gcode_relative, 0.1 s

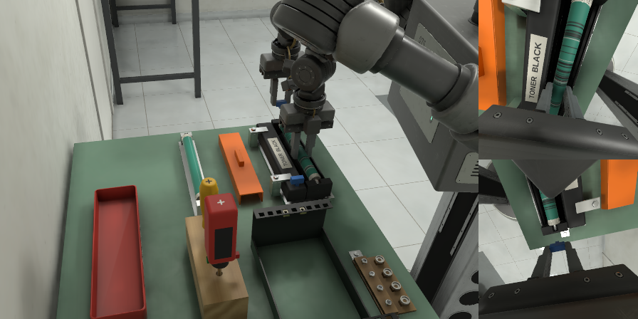R 400 -185 89, 0 0 -100, 97 23 0, 27. L 360 -15 48, 0 0 -100, -97 -23 0, 22. Base. Camera 521 810 646, -2 -80 -60, -100 0 3

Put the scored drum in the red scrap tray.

T1 G91 G1 X0.0 Y0.0 Z0.0 A0.0 B0.0 C0.0 S0.0
T2 G91 G1 X-0.6 Y0.2 Z15.9 A0.0 B0.0 C0.0 S12.6
